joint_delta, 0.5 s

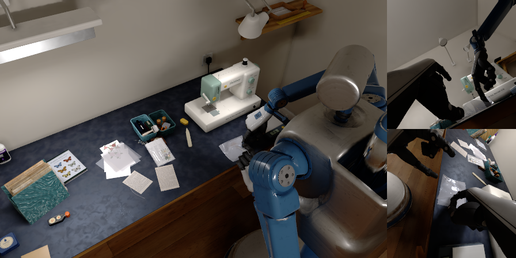R joints 75 60 -105 125 63 -48 6, 504 -203 33, -9 -20 -98, 41 89 -22, 0, tips 46 111 134, 41 156 173, 8 57 91, -14 53 84, -31 54 77. L joints -33 6 -32 109 13 47 -29, 431 -26 81, 97 -21 -14, -14 2 -99, 68, tips 21 -5 177, 21 -127 178, 9 -62 106, -14 -57 94, -30 -55 84. Torso joints 381. Camera -285 831 1328, 57 -42 -70, -57 -82 3

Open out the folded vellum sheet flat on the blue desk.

R501495499499498492504500t501500500i500500499m500500500r500500500l500500500 L537473499478500476497501t500501500i500500500m500500500r500500499l500500500
